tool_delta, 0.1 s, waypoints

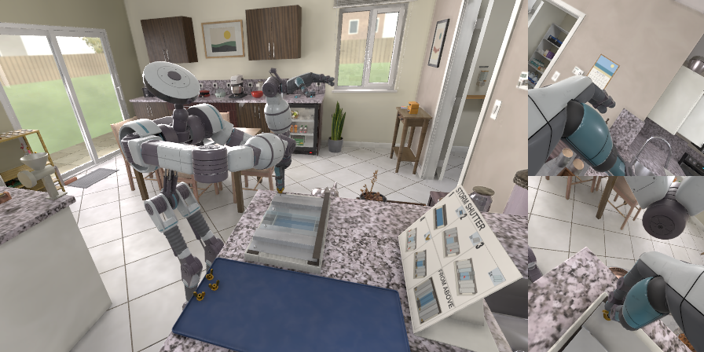R 56 645 1190, -1 96 -27, 3 27 96, 0, tips 23 54 152, 33 60 154, 8 64 154. L 246 168 1245, 56 24 -79, -82 33 -47, 119, tips 21 14 152, 30 -130 154, 6 -130 154. Base. Camera 731, -2 44 90, 100 5 0

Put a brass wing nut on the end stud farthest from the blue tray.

R499500501502500500501t500503499i500499500m501498499 L501500500500500500500 B500501500
